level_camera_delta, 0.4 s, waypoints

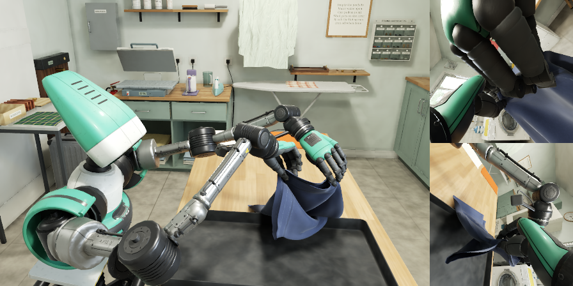R 189 439 866, 44 90 4, 32 -20 93, 0, tips 15 50 123, 22 62 126, 4 60 126, -13 54 122, -28 56 109. L 316 441 858, 55 83 -13, -13 24 96, 0, tips 17 -45 122, 21 -58 127, 4 -53 126, -13 -47 122, -28 -49 109. Base. Camera 879, 0 37 93, 100 0 0

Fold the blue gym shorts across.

R494497481500500501500t504528485i498481493m501490495r500500500l500500500 L494497481494503499500t502476488i498524490m501509495r500500500l500500500 B500500500
